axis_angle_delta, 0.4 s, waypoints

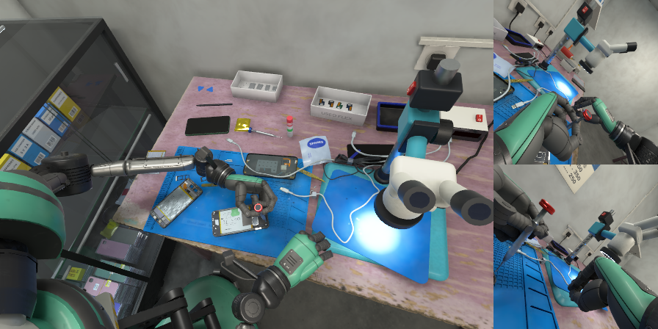R 494 46 50, 61 10 -79, 76 24 61, 0, tips 13 40 123, 21 48 125, 4 50 125, -12 51 122, -28 53 109. L 415 143 94, -20 -97 -15, -98 20 1, 0, tips 17 -38 106, 19 -54 107, 7 -45 63, -10 -43 56, -22 -41 51. Camera 362 -77 694, 13 52 -84, 88 -45 -15

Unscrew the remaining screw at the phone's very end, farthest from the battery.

right position: 0.0 0.0 0.0; gripper: 0.0; thumb: 0.2 0.3 0.0; index: 0.1 0.3 0.0; middle: 0.0 0.0 0.0; ring: 0.0 0.0 0.0; little: 0.0 0.1 0.0
left position: -0.3 0.1 0.0; rotation: 0.02 0.02 -1.00 17.3; thumb: 0.2 -1.5 -0.8; index: 0.3 1.5 -1.1; middle: 0.0 0.0 0.0; ring: 0.0 0.0 0.0; little: 0.1 0.0 0.1
